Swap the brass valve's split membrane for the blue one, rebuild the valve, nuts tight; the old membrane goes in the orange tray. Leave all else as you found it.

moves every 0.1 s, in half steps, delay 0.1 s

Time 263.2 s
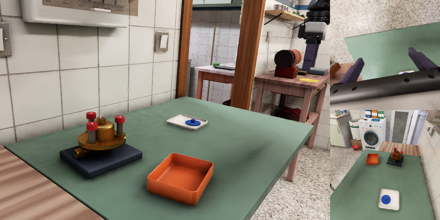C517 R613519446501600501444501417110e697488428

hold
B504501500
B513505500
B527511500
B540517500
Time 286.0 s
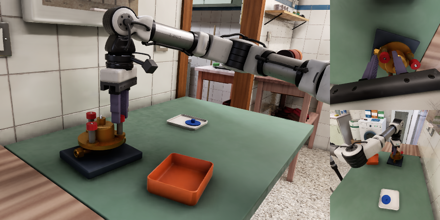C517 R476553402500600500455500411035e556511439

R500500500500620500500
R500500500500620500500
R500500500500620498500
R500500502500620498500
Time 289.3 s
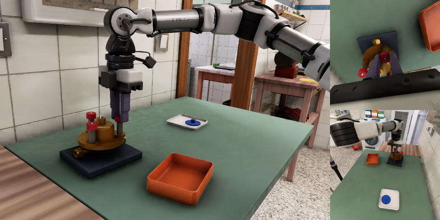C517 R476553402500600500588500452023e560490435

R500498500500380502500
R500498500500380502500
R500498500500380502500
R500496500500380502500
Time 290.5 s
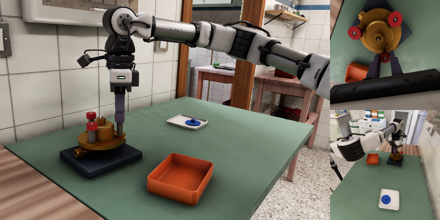C517 R476552402500600501459500591023e558504438

R500494498498380502500
R500494500498380500500
R500492498498380500500
R500492498498386502500
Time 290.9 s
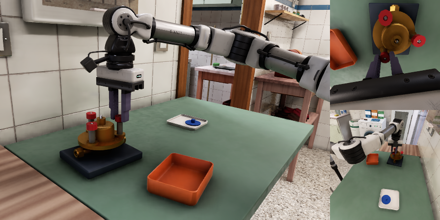C517 R476552402500600500405500531023e557507439

R500492498498400500500
R500492500498438500500
R500500500500474500500
hold
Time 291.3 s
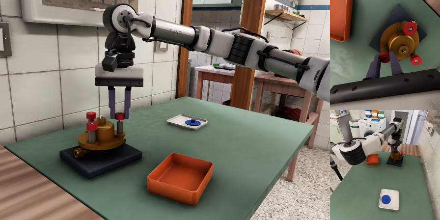C517 R476551402500600500401500484023e557508439

hold
hold
hold
R500478500500510500500
R502460496500520500500
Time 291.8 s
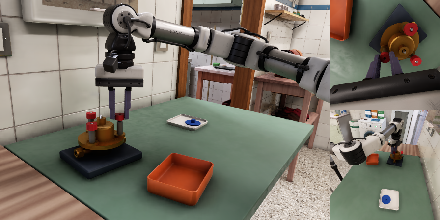C517 R476550402500600500401500486023e557507438

R514472475500530500500
R525506451500534500500e502504502
R530540440500538500500
R530556440500540498500
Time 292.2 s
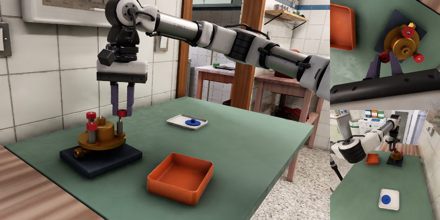C517 R480550394500600500400499509023e557507438

R529566444498540498500
R529568446498538500500
R525572451500538500500
R523574455500540500500
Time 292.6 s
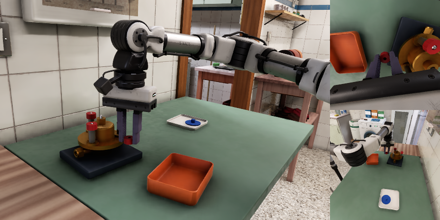C517 R485563383500600500406500535023e556511439

R518572467500540500500
R513564479500536500500
R507550490500524500500
R502534496
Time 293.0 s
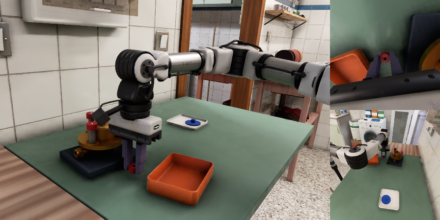C517 R488577378500600500418500557023e555517438

R500516500
hold
hold
R500504500498500500513
hold
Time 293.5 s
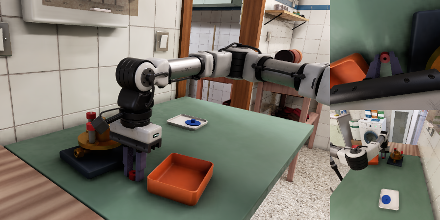C517 R488578378500600500418500557023e555518439

hold
hold
hold
hold
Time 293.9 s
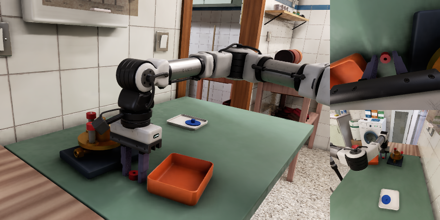C517 R488579378500600500418500557036e555518439

R498486500500504500500
R498462502500514500500
R494438502500524500500
R486424505500532498500
R471418508500536498500
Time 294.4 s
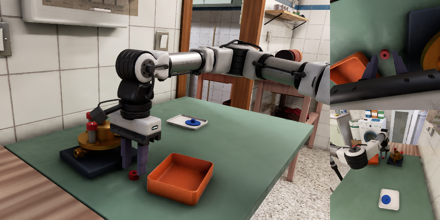C517 R487570378500600500425500566036e555512438

R459422516500540500500
R451428519502540500500
R443434521502540500500
R437440522500540500500
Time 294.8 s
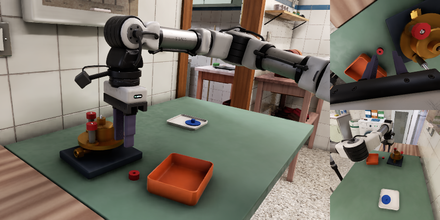C517 R479555381500600500446500584036e551504433

R430448524500540500500
R434464524500540500500
R445486521502538500500
R463502514502530500500
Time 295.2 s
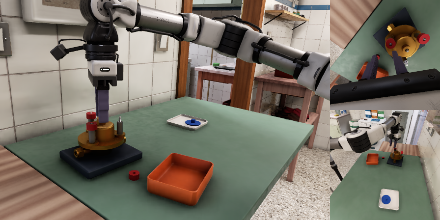C517 R466545386501600499472501596036e545500426

R482504507502516502500
hold
hold
R500500500500500500500
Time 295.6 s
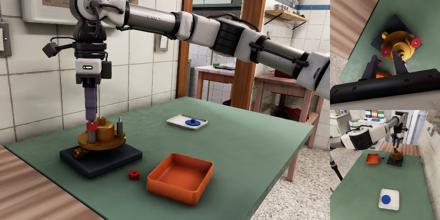C517 R463546387500600500482500598036e544500425

hold
R500504500
R500516500
R500532502500498500500
R500536502
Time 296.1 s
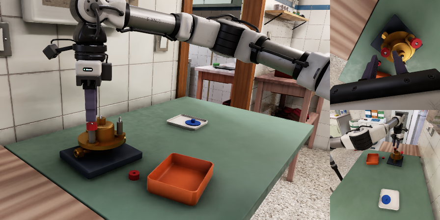C517 R463549387500600500482500598036e543501426

R500528502500498500464
R500516500
R500510500
hold
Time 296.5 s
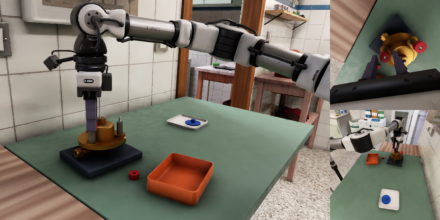C517 R463553387500600500481500598024e543503426

hold
hold
hold
R500502500500454500500
R500502500500408500500
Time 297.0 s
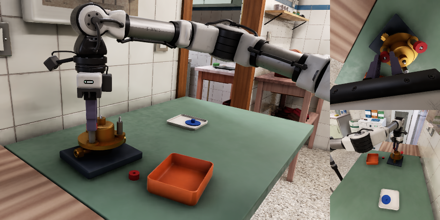C517 R463553387500600500472500596023e543504426

R500502500500382500500
R500502498500380500500e496522502
R500502498500378500500
R500500498500378500500
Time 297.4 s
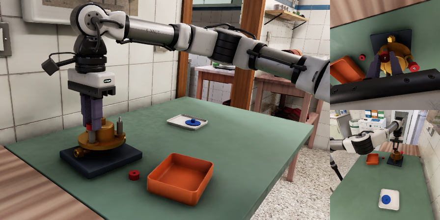C517 R462553388500600500411500545023e543507427

R500500498500378500500
R500500498500380500500
R500500498498380500500
R502500498498378500500
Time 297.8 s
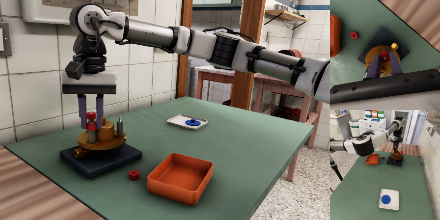C517 R462553388500600500407500464023e542509427

R502500498498378500500
R502500498498378500500
R502500498498380500500
R502500498498382500500
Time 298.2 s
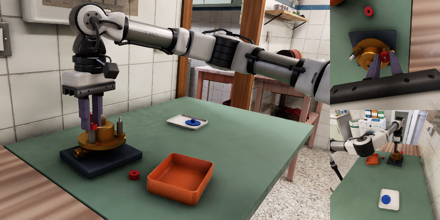C517 R462553388500600501464501407023e542510426

R502500498498396500500
R502500498498418500512
R502500498498452500500
hold
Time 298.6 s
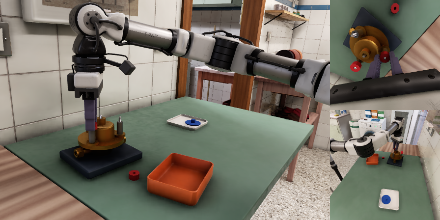C517 R462553387500600501521501402023e542511426

R502500500498496500500
R502500500
hold
R500500500500508500500
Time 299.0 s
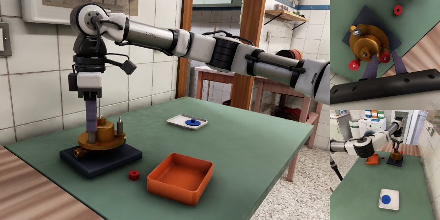C517 R462553387500600500523500403035e542511427

R500500500500548500500
R500500500500590500500
R500500500500614500500
R500500500500620498500
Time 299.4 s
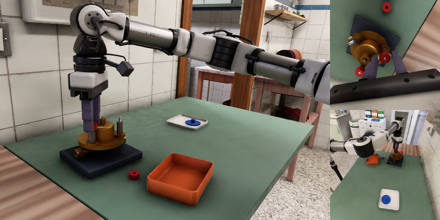C517 R462553387500600500473500404035e542510427

R500500500500620498500e502500500
R500500500500620500500
R500500500500620500500
R500500500500620500500
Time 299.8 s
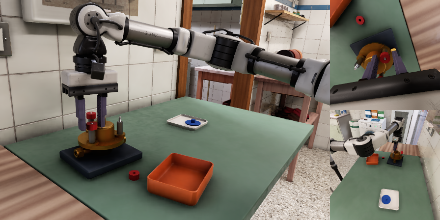C517 R462553387500600500410500456035e542509427

R500500500500620500500
R500500500500620500500
R500500500500622500500
R500500500500620498500
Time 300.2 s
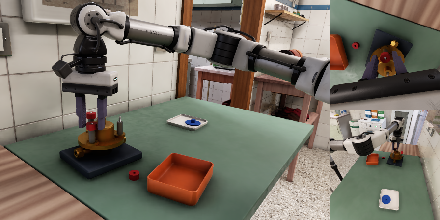C517 R462553387500600500407500537035e543507427

R500500500500620498500
R500500500500620500500
R500500500500620500500
R500500500500620500500
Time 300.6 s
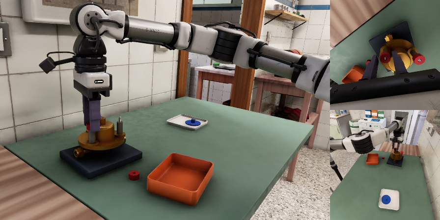C517 R463553387500600500464500593035e543504426

R500500500500620500500e502492500
R500500500500620500500
R500500502500622498500
R500500500500622498500
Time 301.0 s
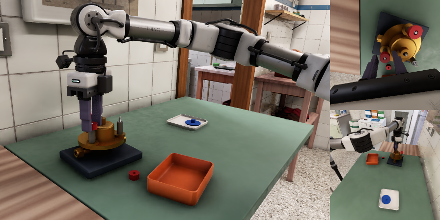C517 R462553388500600500546500589035e544502426

R500500500500620500500
R500498500500620500500
R500500500500620498500
R500500500500620498500
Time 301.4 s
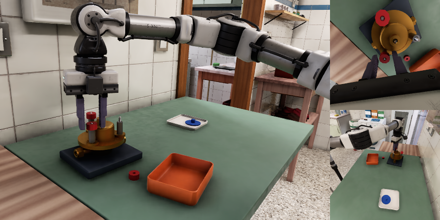C517 R462553387500600500597500526035e544499425

R500500500500620500500
R500498502500616500500
R500500500500596500500e500490496
R500500500500570498465
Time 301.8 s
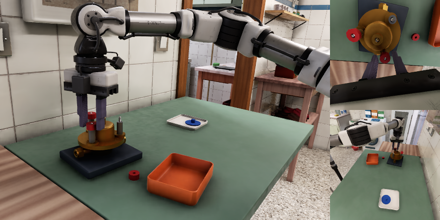C517 R462553387500600500587500451035e545495424

R500502500500542500500
R500500500500522500500
hold
hold
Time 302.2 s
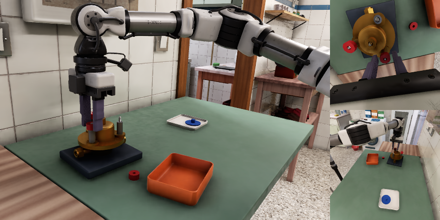C517 R462553387500600500575500434024e545494424

hold
hold
hold
R500500500500454500500
R500500500500408500500
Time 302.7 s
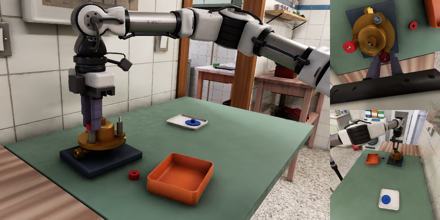C517 R462553387500600500581500442023e545495424

R500500500500382500500
R500500500500380500500
R500500500500380500500
R500500500500380502500
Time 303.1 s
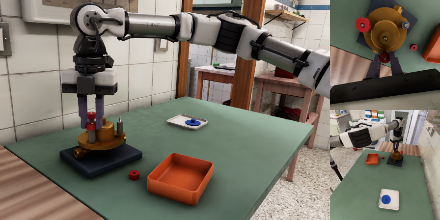C517 R462553387500600500598500520023e544499425

R502500498500380502500
R502500498500378502500
R502500498500378500500
R502500500498380500500
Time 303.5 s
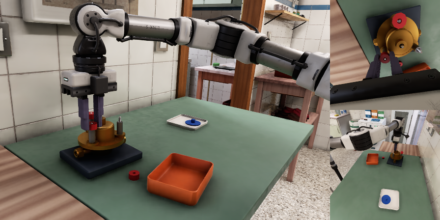C517 R462553387500600500551500586023e543502426

R502500500498380500500
R502500500498380500500
R502500500498380500500
R502500500498380500500
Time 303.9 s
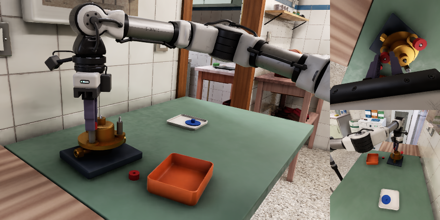C517 R462553387500600500470500596023e543504426

R502500500498378500500
R502500500498378500500
R502500500498380500500
R502500500498380500500
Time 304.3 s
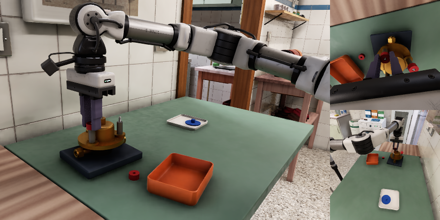C517 R462553387500600500409500542023e543507426

R502500500498380500500
R502500500498380500500
R500500500498380500500
R500500500498380500500
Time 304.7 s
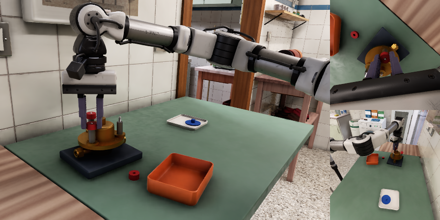C517 R462553387500600500408500461023e542508427

R500500500498380500500
R500500500500380500500
R500500500500378500500
R500500500498382500500
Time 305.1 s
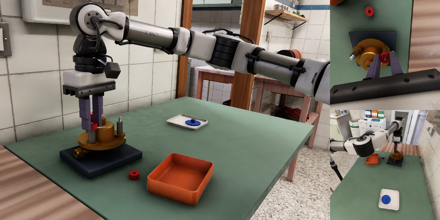C517 R463553387500600500467500406023e542510427

R500500500498404500500
R500500500498430500512
R500500500498460500500
hold
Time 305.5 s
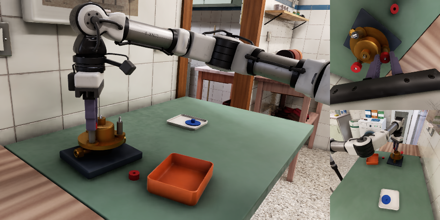C517 R463553388500600500519500402023e542511427

hold
hold
hold
R500500500500508500500
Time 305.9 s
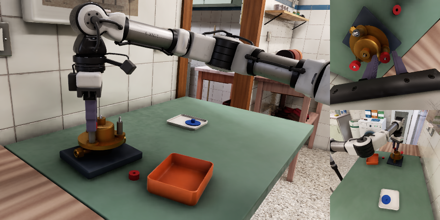C517 R463553387500600500520500402035e542511427

R500500500500546500500e498506500
R500500500500590500500
R500500498500614500500
R500500500500620500500
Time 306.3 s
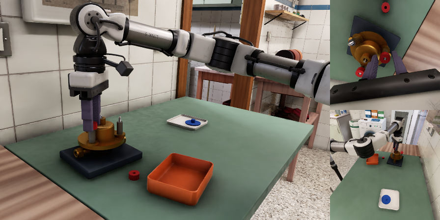C517 R462553387500600500470500405035e542511427

R500500500500620500500
R500500502500620498500
R500500500500620498500
R500500500500620500500
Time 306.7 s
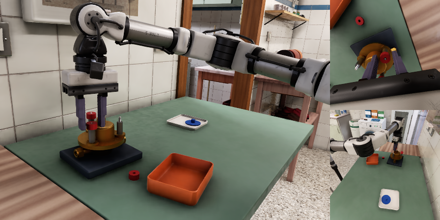C517 R462553387500600500409500458035e542509427

R500500500500620500500
R500498500500622500500
R500500500500622498500
R500500500500620498500
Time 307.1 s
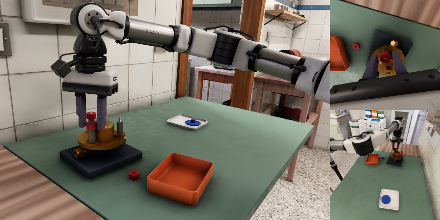C517 R462553387500600500408500540035e543507427

R500500500500620500500
R500498500500620500500e502492500
R500500500500620500500
R500500500500620498500
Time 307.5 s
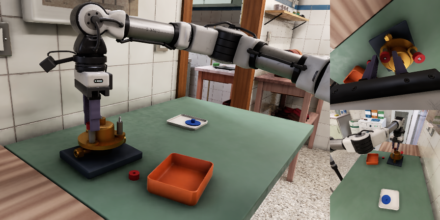C517 R462553387500600500467500595035e543505426

R500500500500620498500
R500500500500620500500
R500500500502620500500
R500500500500620498500
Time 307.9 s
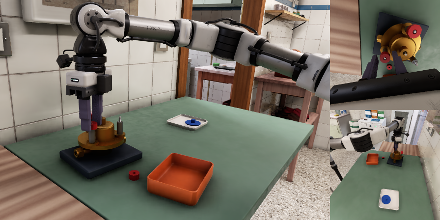C517 R463553387500600500548500588035e544502426

R500500500500620500500e500490498
R500500500500620500500
R500500500500620500500
R500500500500620498500
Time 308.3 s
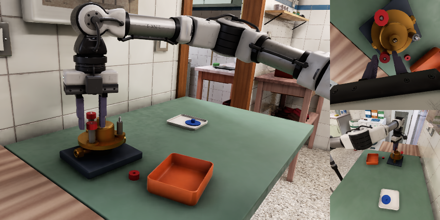C517 R462553387500600500597500524035e544499426

R500500500500622498500
R500500500500618498500
R500498502500596500500
R500500500500570500465
